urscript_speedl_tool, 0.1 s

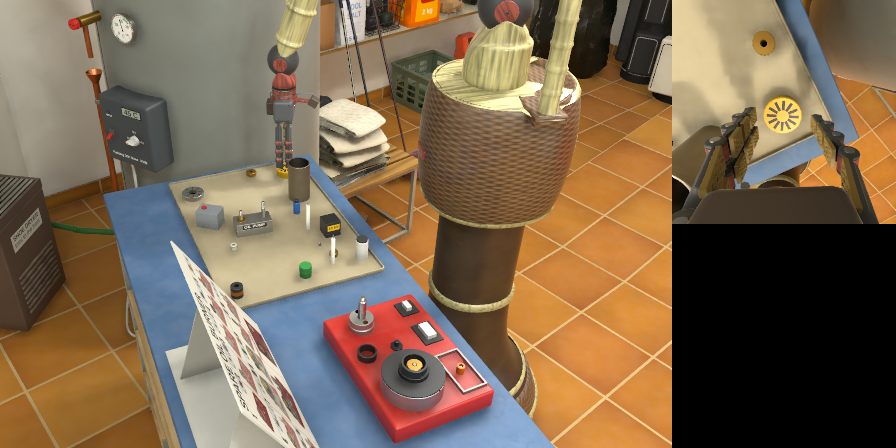R -120 932 1676, 0 100 0, 4 0 100, 68. Base. Camera 997, 1 57 82, 100 -2 0

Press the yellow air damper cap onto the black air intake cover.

speedl(in_tool([-0.001, 0.003, 0.001, 0.00, 0.00, 0.00]), a=5)
rq_move(124)
set_base([0.000, 0.000, 0.00])
